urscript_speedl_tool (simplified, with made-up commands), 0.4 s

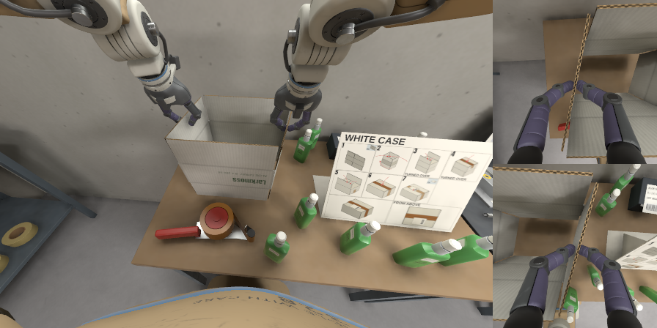R 109 267 372, 4 91 40, 100 0 -9, 0, tips 0 -7 146, 0 10 146. L -166 266 398, 4 91 41, 100 0 -9, 0, tips 0 9 146, 0 -8 147. Base. Head 4 48. Camera 564, 0 75 67, 100 0 0

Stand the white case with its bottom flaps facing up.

right: speedl(in_tool([-0.022, 0.000, -0.009, 0.00, 0.00, 0.00]), a=5)
right: rq_move(255)
right: set_thumb([0.000, 0.000, 0.000])
right: set_index([0.000, 0.000, 0.000])
left: speedl(in_tool([-0.023, -0.001, -0.009, 0.00, 0.00, 0.00]), a=5)
left: rq_move(255)
left: set_thumb([0.000, 0.000, 0.000])
left: set_index([0.000, 0.000, 0.000])
set_base([0.000, 0.000, 0.000])
set_head([0.00, 0.00])
